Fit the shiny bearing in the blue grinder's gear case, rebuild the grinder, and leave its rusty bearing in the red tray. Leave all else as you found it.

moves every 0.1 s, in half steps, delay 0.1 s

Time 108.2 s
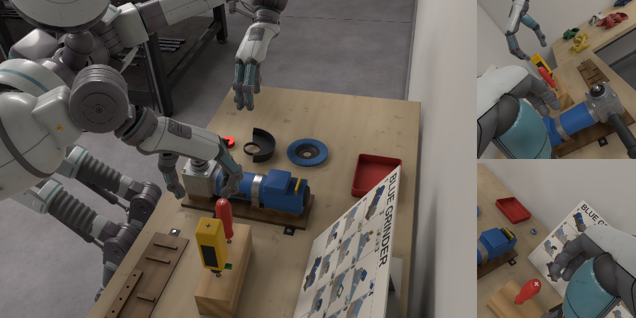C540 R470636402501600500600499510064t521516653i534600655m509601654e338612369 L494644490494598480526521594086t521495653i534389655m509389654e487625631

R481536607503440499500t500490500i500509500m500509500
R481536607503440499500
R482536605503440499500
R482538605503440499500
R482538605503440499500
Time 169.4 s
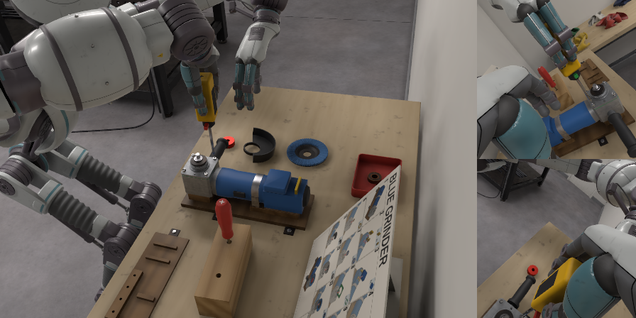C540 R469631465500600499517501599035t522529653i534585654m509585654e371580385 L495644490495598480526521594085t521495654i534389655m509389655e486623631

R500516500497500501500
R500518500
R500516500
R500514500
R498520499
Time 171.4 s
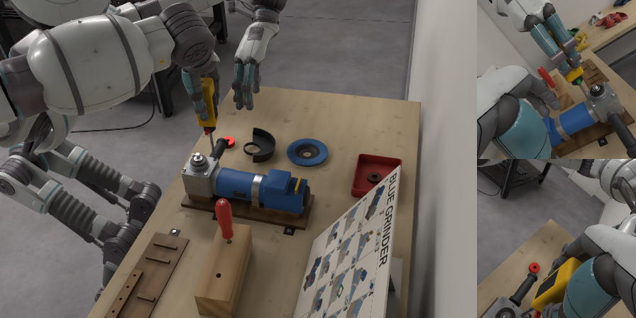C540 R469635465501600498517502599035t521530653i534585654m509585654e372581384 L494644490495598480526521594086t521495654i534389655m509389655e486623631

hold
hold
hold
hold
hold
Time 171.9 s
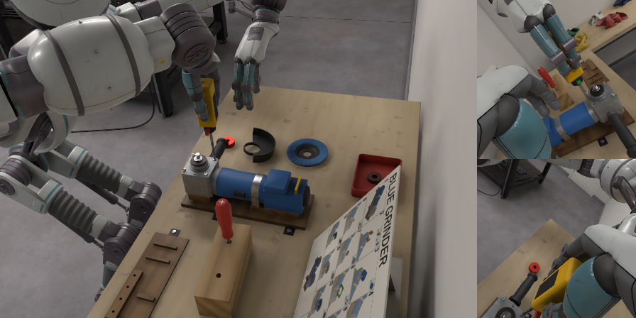C540 R469635465501600498517502599035t521530653i534585654m509585654e372581384 L494644490495598480526521594086t521495654i534389655m509389655e486623631

R501518498
R501516498500498500500
R502508497500488500500t515545483i497482494
R504500498499478502500t519546484i497485495m497476491
R503494499499472502500
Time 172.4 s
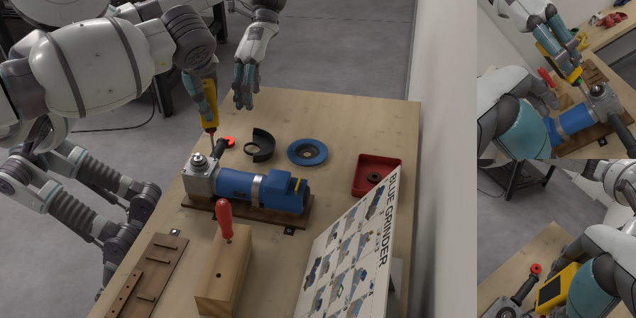C540 R469636465501600499511501599034t511529652i534580654m510587654e373582384 L494644490495598480526521594086t521495654i534389655m509389655e486623631

R502490501499470502500t517546483i497483494
R500486500498472499500
R497482501498476499500i498480493
R490478508500492500500
R483474515500508500500t505545482i498478493m500479491e487500494
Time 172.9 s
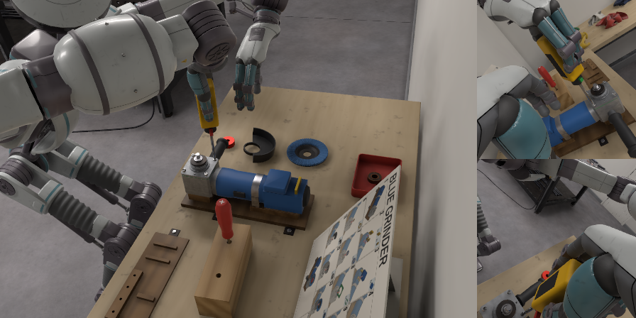C540 R469635465501600498483502599035t522529653i533585654m508585654e381583385 L495644490495598480526521594086t521495654i534389655m509389655e486623631

R474482519498520499500e475512484
R468498520500526500500e464514482
R464502515500528500500e453510484
R463500510500528500500e448506485
R462500504500526500500
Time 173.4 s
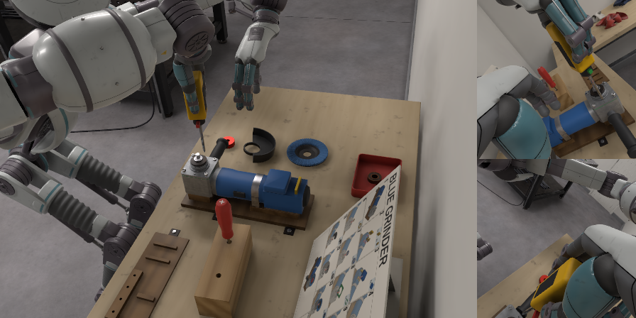C540 R462632469501600498500502600035t524529653i533585654m509584654e373585382 L494644490495598480526521594086t521495654i534389655m509389655e486623631

R464498501500522500500
R478498500502514501500
hold
R503500499500500500500
hold
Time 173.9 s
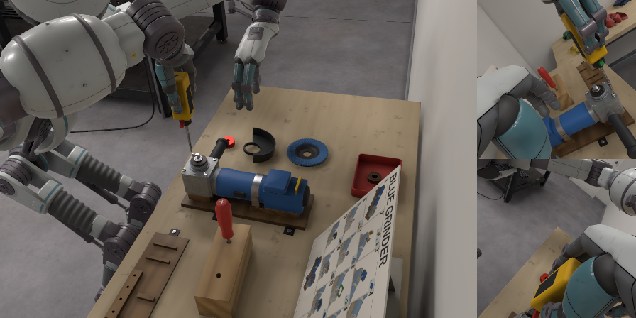C540 R455632470500600498517502599035t523529653i533585654m509584654e364586380 L494644490495598480526521594086t521495654i534389655m509389655e486623631

hold
R497504501
R500512500498500499500
R501516498
R500514500
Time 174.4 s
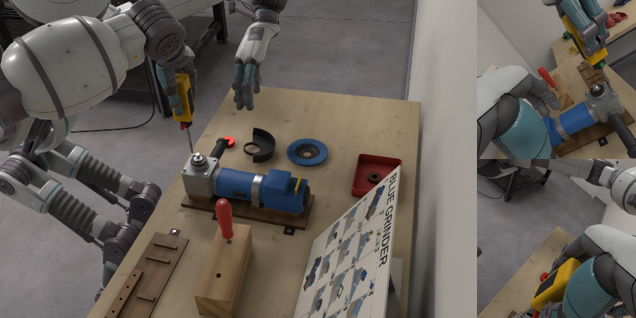C540 R456634470501600497517503599035t523529653i533585654m509584654e364587380 L494644490495598480526521594086t521495654i534389655m509389655e486623631

R500514500t502545483
R501520498
hold
hold
R501520498
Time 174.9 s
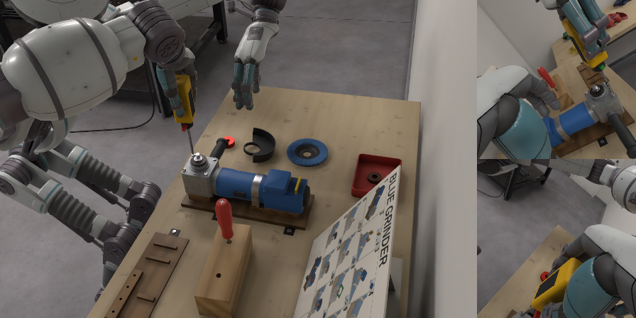C540 R455635470501600497517503599035t522530653i533585654m509585654e364587379 L494644490495598480526521594086t521495654i534389655m509389655e486623631

hold
hold
hold
R502520497
hold
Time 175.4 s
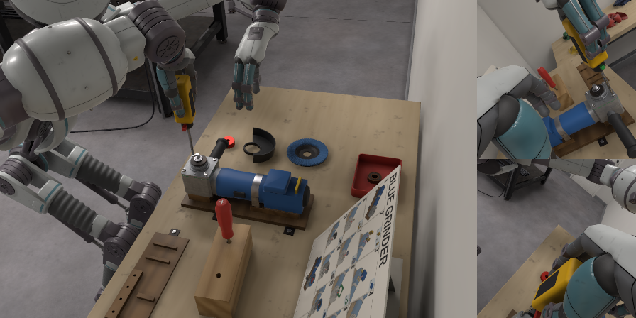C540 R455635470501600497517503599035t521530653i533585654m509585654e364587379 L494644490495598480526521594086t521495654i534389655m509389655e486623631

hold
hold
hold
hold
R501520498
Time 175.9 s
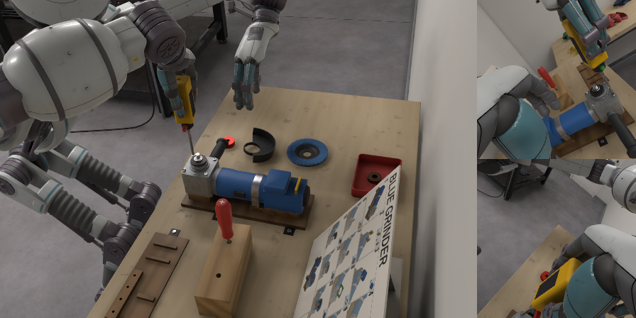C540 R456635470501600497517503599035t521530653i533585654m509585654e364587379 L494644490495598480526521594086t521495654i534389655m509389655e486623631

hold
hold
hold
hold
hold
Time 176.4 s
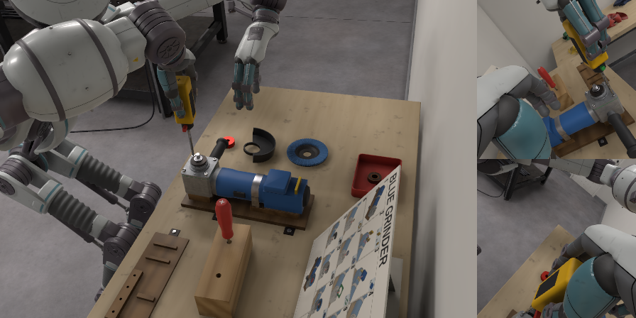C540 R456635470501600497517503599035t521530653i533585654m509585654e364587379 L494644490495598480526521594086t521495654i534389655m509389655e486623631

hold
R502518497
hold
R501516498500498500500
R501508498500488500500
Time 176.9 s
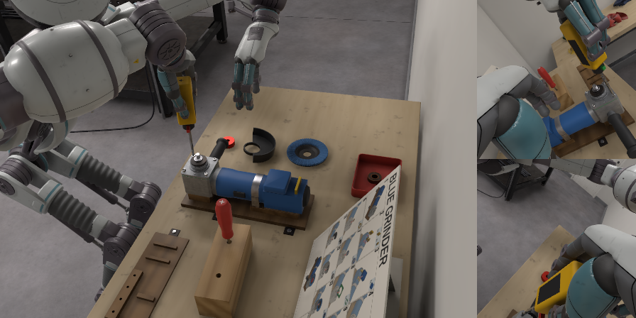C540 R455636470501600497516502599034t511530652i533581653m510587654e364588379 L494644490495598480526521594086t521495654i534389655m509389655e486623631

R503500499499478502500
R503494499499472502500
R502488501498470499500
R500486500498470499500
R498482499500474500500t508545483i498480493
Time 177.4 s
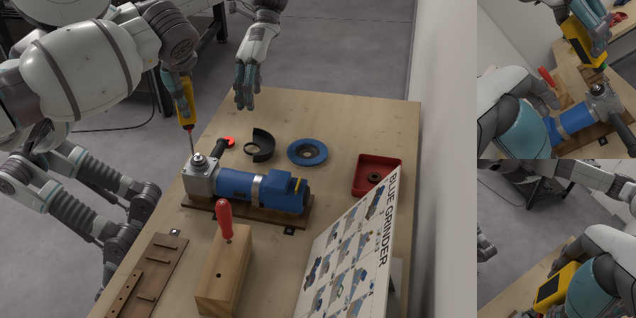C540 R456635470501600498494502600035t516529653i533582654m510586654e370588380 L495644490495598480526521594086t521495654i534389655m509389655e486623631

R493486493500490500500
R488488485500508500500
R480492475500520500500t506545483m498479492
R477496469500526500500
R483498463500528500500
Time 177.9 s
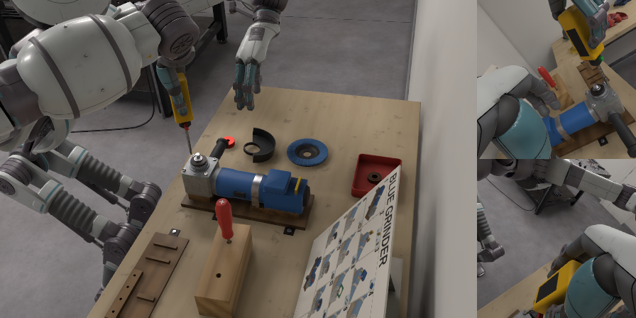C540 R453632467501600498490502599035t516529653i534582654m510586654e368589379 L495644490495598480526521594086t521495654i534389655m509389655e486623631

R489498462500528500500t505545483
R498500463498526499500
R500498467498522499500
R500498481500512500500
hold
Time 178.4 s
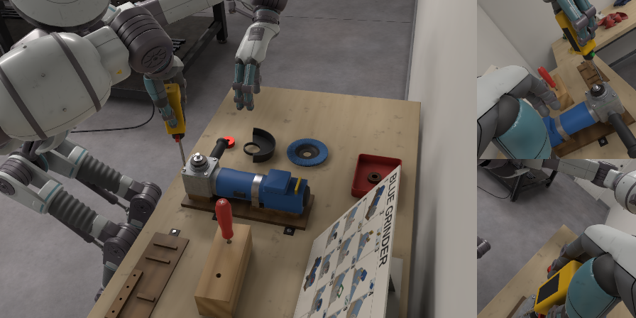C540 R451632457501600497515502599035t513529652i534582654m509587654e356595375 L494644490495598480526521594086t521495654i534389655m509389655e486623631

hold
Rt506544484m499478492
R500498500
R497502501
R492508502501500498500
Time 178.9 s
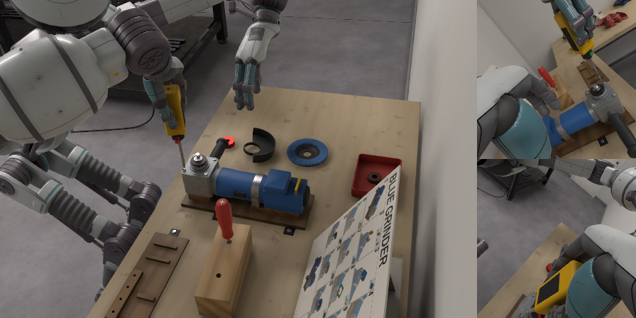C540 R451632456501600497516502599035t512529652i534582654m510587655e355596375 L495644490495598480526521594086t521495654i534389655m509389655e486623631

R492512502
R494514501
R500514500t506543484i497481494
R502518501
R501522498
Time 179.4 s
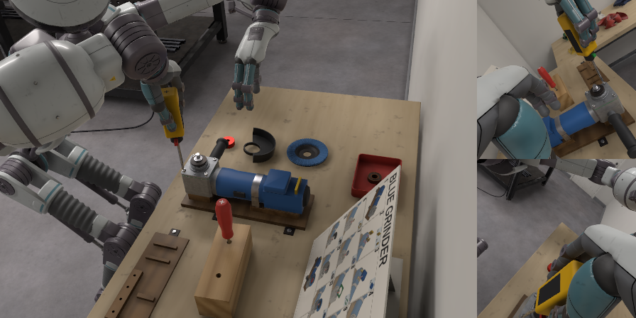C540 R450634456502600498516502599034t510530652i534581654m510588655e354597374 L494644490495598480526521594086t521495654i534389655m509389655e486623631

Rt517544484m497476491
hold
hold
hold
hold
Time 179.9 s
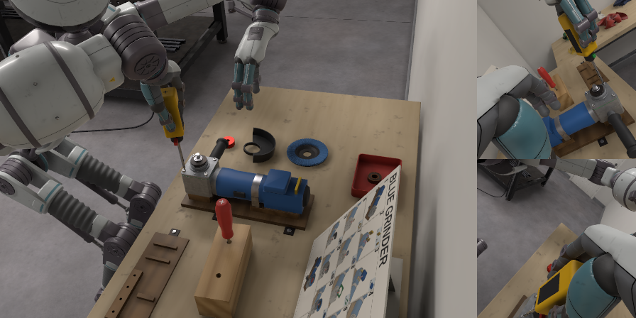C540 R449634457503600498516501599034t513530652i534582654m509587654e354598374 L494644490495598480526521594086t521495654i534389655m509389655e486623631

hold
R504522498
hold
hold
hold
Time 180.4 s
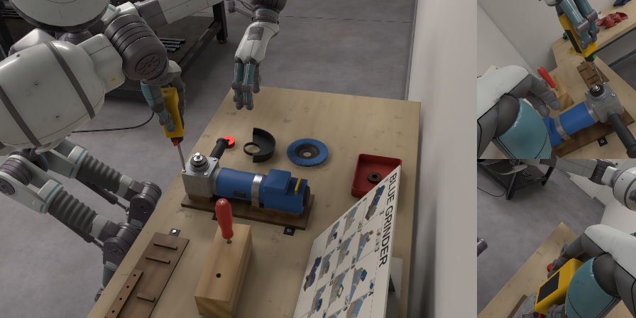C540 R450634457503600498516502599035t514530652i534583654m509587654e354598374 L494644490495598480526521594086t521495654i534389655m509389655e486623631

hold
hold
hold
hold
R501520498
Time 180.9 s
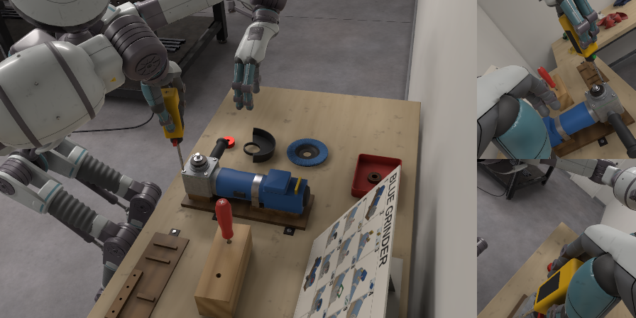C540 R450635456503600498516502599035t515530652i534583654m509587654e354598374 L494644490495598480526521594086t521495654i534389655m509389655e486623631

hold
hold
R502520497
hold
hold
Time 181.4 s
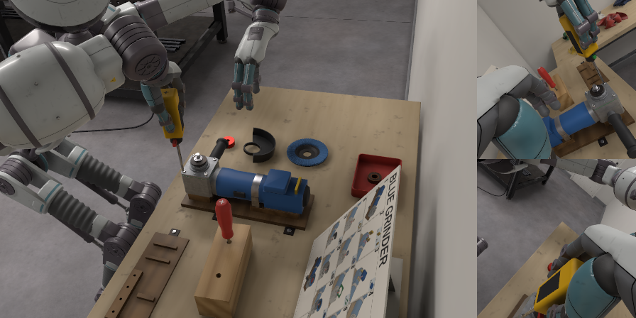C540 R450635456503600498516502599035t515530652i534583654m509587654e354598374 L494644490495598480526521594086t521495654i534389655m509389655e486623631

hold
R502516497502492501500
R502508497502480501500
R502502497500472500500
R502496497500468500500
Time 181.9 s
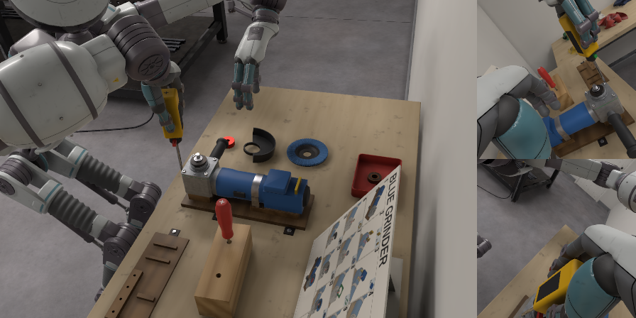C540 R449635456502600498510501600035t516530652i534583654m509587654e356597374 L494644490495598480526521594086t521495654i534389655m509389655e486623631

R499492497500468500500
R498488499500470500500
R504486498499480502500
R512486493499498502500
R519490486500514500500
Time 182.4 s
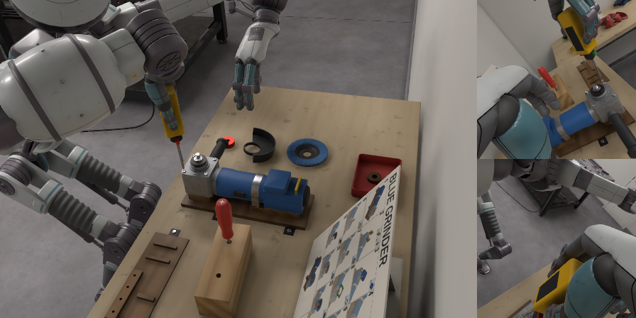C540 R450633456502600499483501599035t517530652i534584654m509587654e362594376 L494644490495598480526521594086t521495654i534389655m509389655e486623631

R527494480500524500500
R534498481500528500500
R538498489498528499500
R539498494498526499500
R538498500500524500500
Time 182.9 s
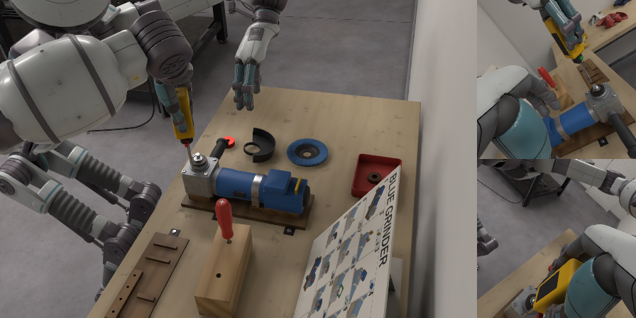C540 R458632451502600498504502600035t517530652i534584654m509587654e362593376 L494644490495598480526521594086t521495654i534389655m509389655e486623631

R528498501501518498500
R512498500499508497500
hold
hold
hold
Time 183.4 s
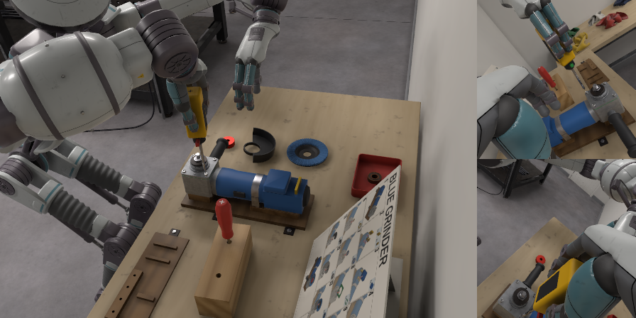C540 R464632451502600498516502599035t517530652i534584654m509587654e363591377 L494644490495598480526521594086t521495654i534389655m509389655e486623631

hold
R501508498502500501500t507544483
R502516497504500500500
R502516497
R501514498
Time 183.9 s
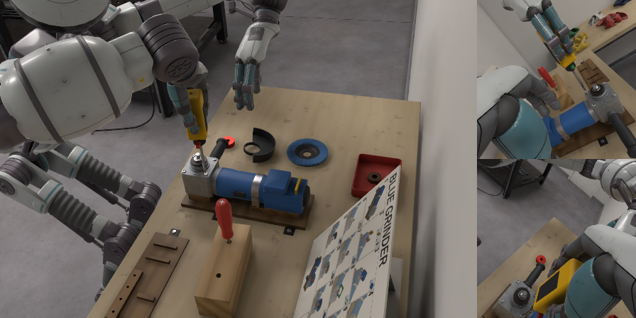C540 R464634451502600499516501599035t516530652i534584654m509587654e363593376 L494644490495598480526521594086t521495654i534389655m509389655e486623631

R499514502
R499520502
R501520498499500502500
Rt511544484
hold
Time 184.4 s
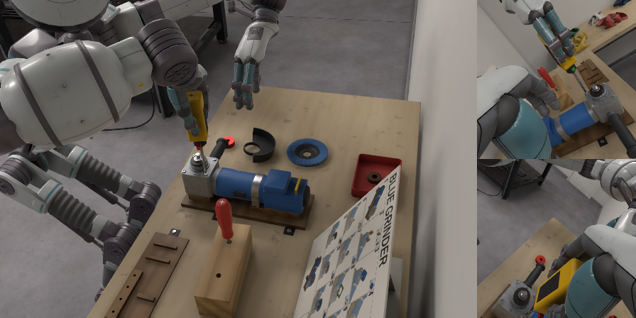C540 R464635452502600500517500599035t515530652i534583654m509587654e363594376 L494644490495598480526521594086t521495654i534389655m509389655e486623631

R501520498
hold
hold
hold
hold
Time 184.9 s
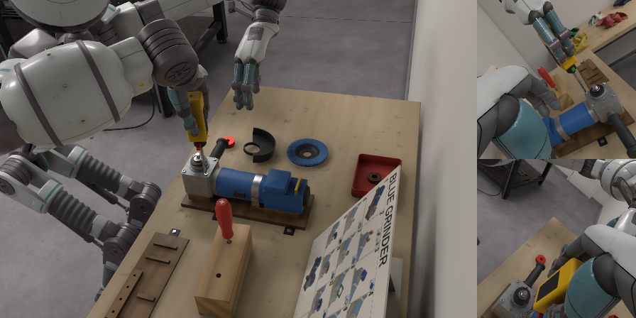C540 R464635451502600500517500599035t517530652i534583654m509587654e363593376 L494644490495598480526521594086t521495654i534389655m509389655e486623631

R502520497
hold
R501520498
hold
hold
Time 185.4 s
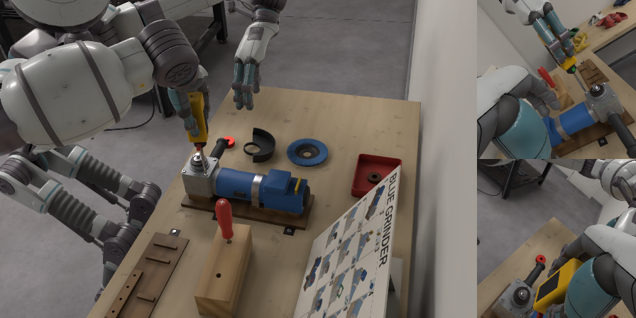C540 R464635451502600500517500599035t517530652i534583654m509587654e363594376 L494644490495598480526521594086t521495654i534389655m509389655e486623631

hold
R501520498
hold
hold
hold
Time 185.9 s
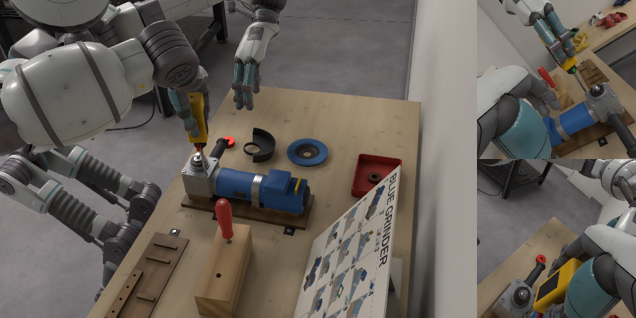C540 R464635451502600500517500599035t517530652i534584654m509587654e363594376 L494644490495598480526521594086t521495654i534389655m509389655e486623631

hold
R501518498
hold
R501516498499498502500
R501510498500486500500
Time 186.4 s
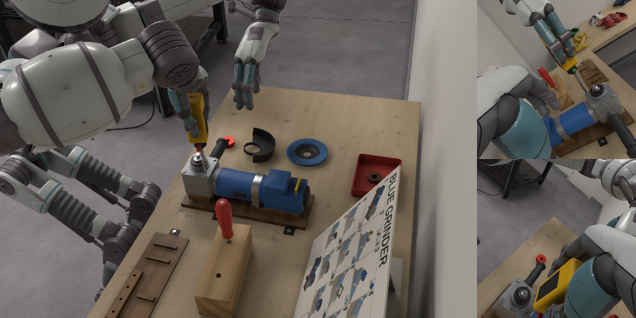C540 R464636451502600499517500599035t517530652i534584654m509587654e363594376 L494644490495598480526521594086t521495654i534389655m509389655e486623631

R502502497502474501500
R502496497501470503500
R501490498499470502500t515544484i497481494m498475490
R501486498498472499500
R503482499498478499500t519544484i497483494
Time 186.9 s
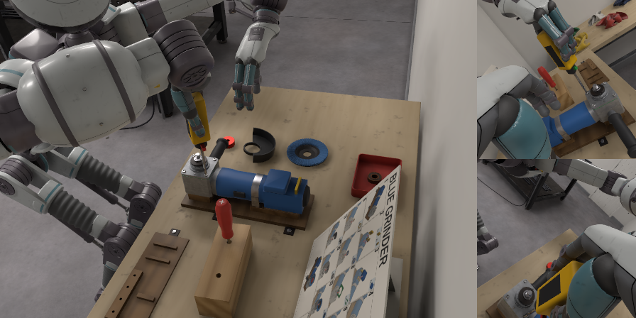C540 R463635451501600500493500600034t510530652i534581654m510588655e369593377 L495644490495598480526521594086t521495654i534389655m509389655e486623631

R500476500498488499500
R499472502t511545483i497480493
R496470502
hold
R496486502
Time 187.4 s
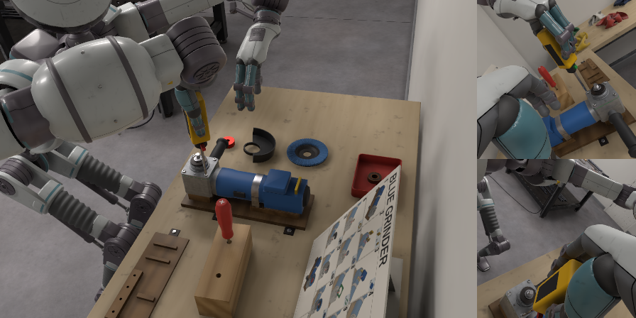C540 R464633451501600501481500598035t517529653i534583655m509586655e373592379 L495644489495598480526521594086t521495654i534389655m509389655e486623631

hold
hold
hold
R498500499
R497500501
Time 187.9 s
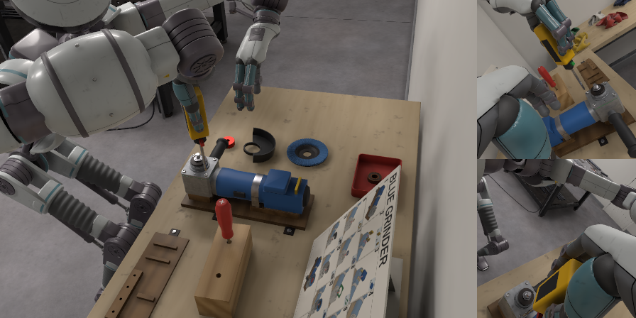C540 R464632451502600500482500598035t517529653i534583655m509586655e372591379 L495644490495598480526521594086t521495654i534389655m509389655e486623631

R500500500
hold
hold
hold
Lt500502500i500497499m500499500
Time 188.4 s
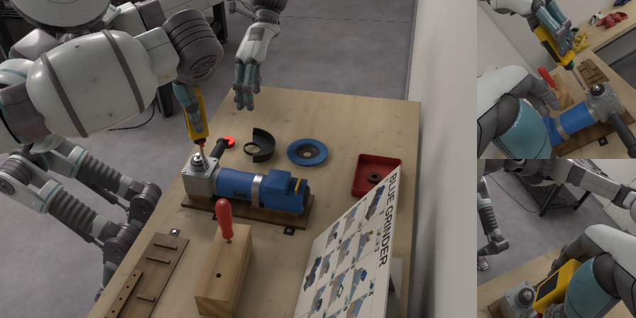C540 R464632451502600500482500598035t517529653i534583655m509586655e373591379 L495644490495598480526521594086t521495654i534389655m509389655e486623631

Lt500514499i499484495m500491498
Lt500532492i498467487m499480494
Lt501539483i497464483m497461483
Lt500535480i497469482m497461481
Lt498520484i498481486m498474485
Lt499510490i499490492m499486490
